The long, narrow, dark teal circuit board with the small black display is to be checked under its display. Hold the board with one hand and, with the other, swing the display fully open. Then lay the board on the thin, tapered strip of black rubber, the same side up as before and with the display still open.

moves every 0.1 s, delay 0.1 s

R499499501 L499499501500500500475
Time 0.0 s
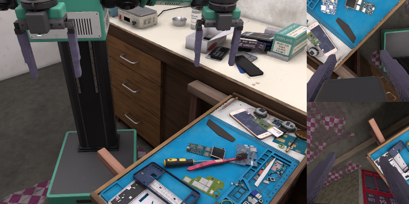C535 R448571374500600500600500505080e382523408 L540583409500600500400500495080e541554477

R501501502501501499500 L498501500500498500500
R504505503502504498500 L498504498500496500500
R508509504504507496500 L497509495500492500500
R512513506505510494500 L496514492500488500500
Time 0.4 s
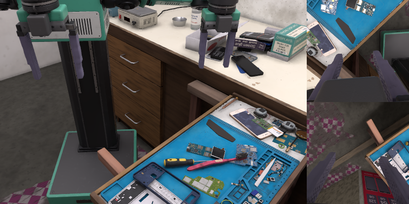C535 R450573375503600503600497499080e383525407 L539585408500600500401500489055e541554477

R514516507506512492500 L496518490500485500500
R515517507507512492500 L495520490500483500500
R516516507507512492500 L495520490499483499500e500502495
R517516507507513492500 L495519489499483499500e500502495
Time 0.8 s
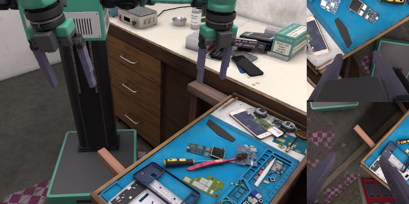C535 R457581378515598512597487481080e382530406 L538594403500600501406500466055e541553475

R516517507507513491500 L495519489499483500500e500500493
R516517506507513491500 L495520489500483500500e500497493
R516517506507513492500 L495520489500483500500e500497492
R516516506507513492500 L495519489499483500500
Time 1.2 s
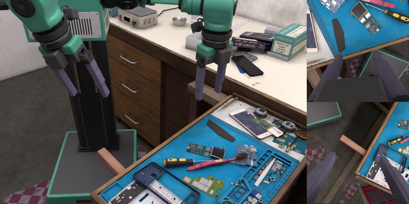C535 R464587380528595517591480463080e381534404 L536602399500600501416500446055e541553473

R516516506507513492500 L495520489499483500500
R516516506507512492500 L495520490499482500500
R516516506507512491500 L495520489499482500500
R516516506507513491500 L495520489500483500500
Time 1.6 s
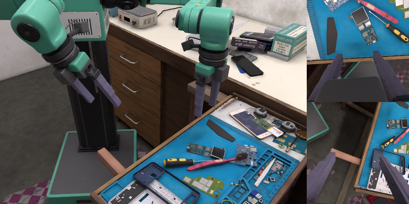C535 R472596382543588521578475443080e379541403 L534612393500600500436500424055e541550467

R516516505507513492500e497510499 L495520489500483500500
R516516505507513492500 L495520489499483500500
R516515505507513492500e498507501 L496523490499485500500e497486483
R515514505506512492500e497513501 L496528492499486500500e496485481
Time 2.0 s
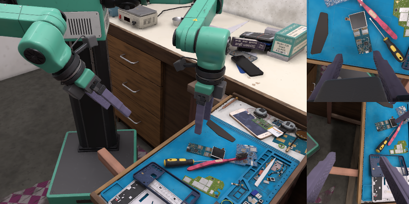C535 R479603384557580520562474426080e377545403 L533622388499600501456501410055e541545460

R512511504505510493500 L497526494499490499500e495486482
R508508503504507495500 L498521498e496491487
R504504502502504497500 L499511500499499500500e497493491
Le499497497
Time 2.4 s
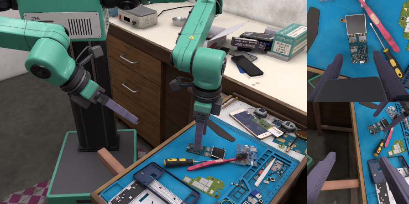C535 R484607385565574518552474418080e376549403 L532631386500600501465501406055e539541455

hold
R499499501500500500500 L499499501
hold
L499503500
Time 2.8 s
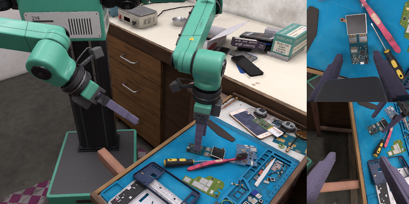C535 R484607385565574518551474418080e376549403 L532631386500600500465500406055e539541455

L499509500
L499513500
L499513500
L499510500e496496490
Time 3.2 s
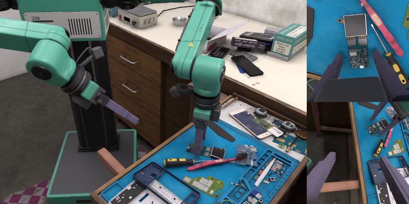C535 R484607385565574518551474418080e376549403 L532636386500600500465500406055e538541452

L499507500e496495491
L499503501e497496493
hold
hold
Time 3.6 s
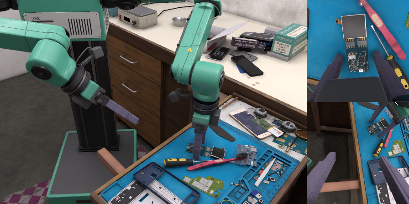C535 R484607385565574518551474418080e376549403 L532638386500600500465500406055e537539449

L499501501500500500460
L499501501500500500460
L499501501500500500460
L500501501500500500490
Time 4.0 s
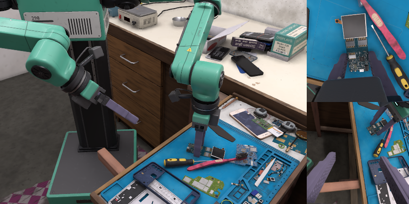C535 R484607385565574518551474418080e376549403 L532638386500600500465500406037e537539449

L500501501500500500490
L500501501500500500490
hold
hold
hold
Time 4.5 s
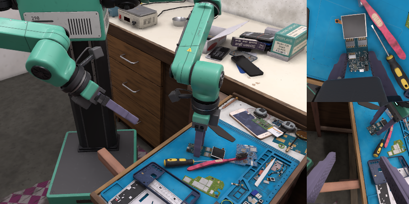C535 R483607385565574518551474418080e376549403 L532638386500600500465500406037e537539449

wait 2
R501500500501501499500 L500492501500501500500
R503500500501503499500 L499483501500502500500
R505500500502504498500 L498474502500506500500
R506500500503505497500 L496472504500509500500
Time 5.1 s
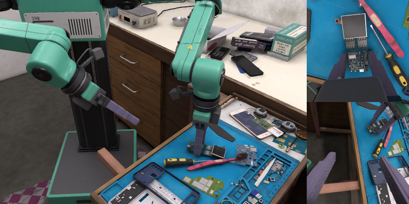C535 R485607385566573517549475416080e377550403 L532634386500600500462500407037e538539453

R508501500504507495500 L495480505500513500500
R511501499504508495500 L494490506501516499500
R512502498504508495500 L493495507501518499500
R512502498505509494500 L493496507500518500500
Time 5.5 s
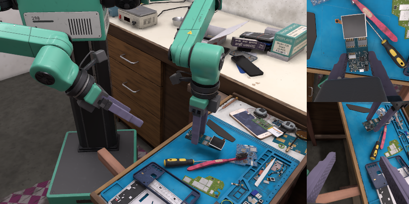C535 R489608384572568514539478411080e378552403 L530627387500600500444500417037e539539457

R512501499505509494500 L493496507500518501500
R512500499504509494500 L493496507500518500500
R512501498504509494500 L494496507500518500500
R512501498505509494500 L493496507500518500500
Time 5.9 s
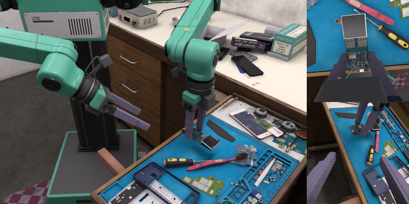C535 R495609383579561509525481405080e379554403 L527626390500600500424500435037e540542460

R512502498505509495500 L493495506500518500500
R511502498505509495500 L493495506500518500500
R510501498504508495500 L494496507500516500500
R512499505504506495500e502524503 L495497506500514500500
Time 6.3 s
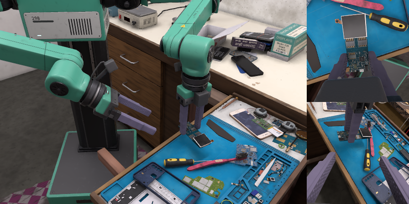C535 R499610382583555503513487402080e382554403 L525625392500600500411500455037e541544462

R511499503503506495500e495562512 L495497506500513499500
R508502496504508495500e498577523 L494496505500515499500
R506503492504510495500e507566529 L493495506500517500500
R509503495504510495500e514551530 L493496507500518500500
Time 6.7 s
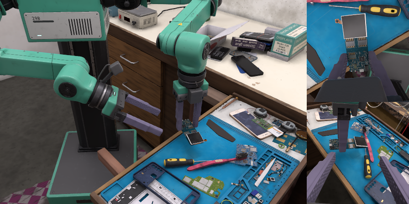C535 R505611382587548497501493400080e383579411 L523623394500600500402500478037e541549465

R512503497504509495500e519538528 L494496507500518500500
R516505497503507496500e523525523 L494496507501517500500
R519507497502505497500e526514517 L494496506501515500500
R518508497501503498500e525507513 L495497504500511500500
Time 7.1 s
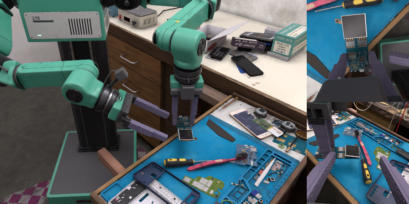C535 R511613380589544490489499401080e392591420 L520622396500600500400500504037e541552467

R515507498e522502510 L497498503500507500500
R511505500
R507503501
R503501501
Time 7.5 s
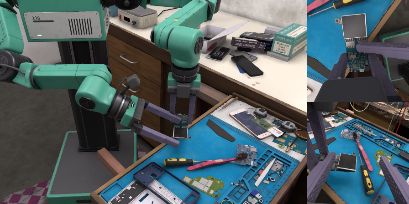C535 R517616379590543489487500401080e398591423 L519622397500600500401500513037e541553468

hold
hold
hold
hold
